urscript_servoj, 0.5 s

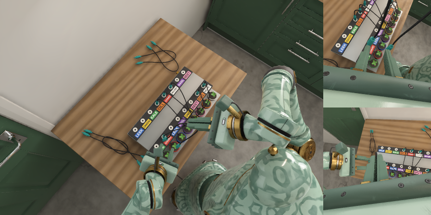R joints 141 3 -55 88 -136 127 13, 404 81 470, 58 39 -71, 56 -83 0, 3. L joints 107 67 -52 132 -93 88 -14, 406 159 285, 34 -63 -70, -88 -48 1, 30. Torso joints 225. Base. Camera 364 261 1030, 22 -24 -95, -63 -77 5
servoj([2.4582, 0.0527, -0.9648, 1.5297, -2.3714, 2.2123, 0.2353]) # right
rq_move(248) # right
servoj([1.8688, 1.1691, -0.9054, 2.3061, -1.6168, 1.5280, -0.2450]) # left
rq_move(185) # left
set_torso([0.225])
set_base([0.000, 0.000, 0.0000])

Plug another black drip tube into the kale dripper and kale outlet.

rq_move(246) # right
set_base([0.000, 0.000, 0.0002])
